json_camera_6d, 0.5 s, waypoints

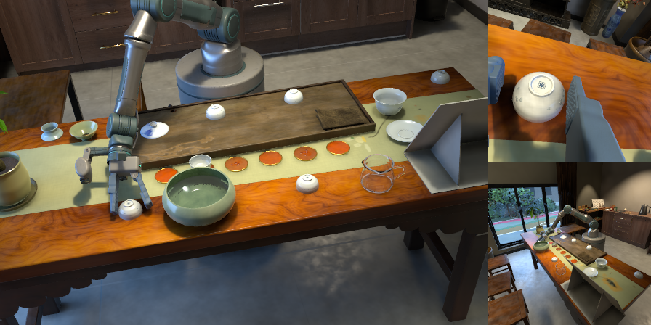R -351 128 1475, 3 93 -37, -100 3 1, 78. Base. Camera 977, -6 -79 -61
{"arm": {"position": [-0.351, 0.128, 1.475], "rotation": [-0.022, -0.365, -0.931, -0.999, 0.033, 0.011], "gripper": 0.078}, "base": [0.000, 0.000, 0.000]}

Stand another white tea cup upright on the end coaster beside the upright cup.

{"arm": {"position": [-0.349, 0.130, 1.477], "rotation": [-0.022, -0.365, -0.931, -0.999, 0.033, 0.010], "gripper": 0.051}, "base": [0.000, 0.000, 0.000]}
